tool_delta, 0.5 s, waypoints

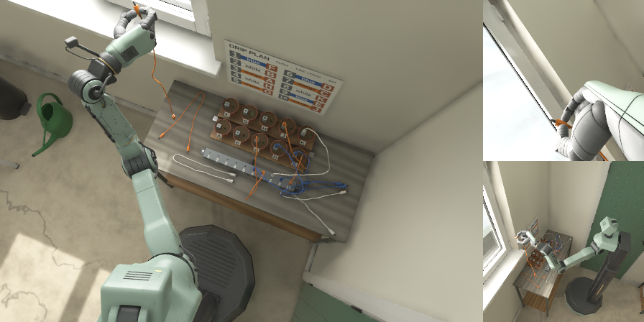R -285 826 639, 2 22 98, 97 -24 3, 0, tips 23 41 128, 25 67 131, 8 54 76, -13 52 67. Base. Camera 1519, 0 97 24, 100 0 0

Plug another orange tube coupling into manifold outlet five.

R530509494497501497501t501504498i501494497m500500500r500499500 B500500500
